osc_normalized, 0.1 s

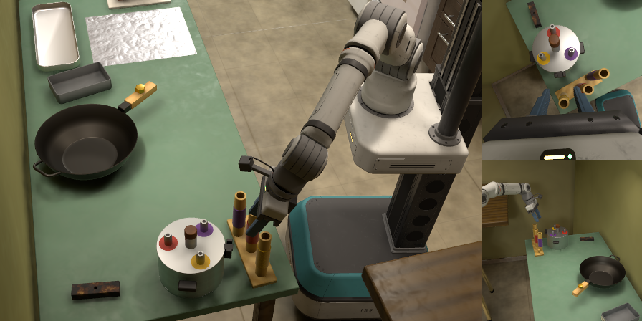R 487 556 203, 37 -6 -93, -16 -99 0, 46. Camera 599 1373 1250, -6 -69 -72, -100 4 5

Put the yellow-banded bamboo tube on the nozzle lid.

[-0.043, 0.000, -0.028, 0.007, -0.092, 0.107, 0.16]
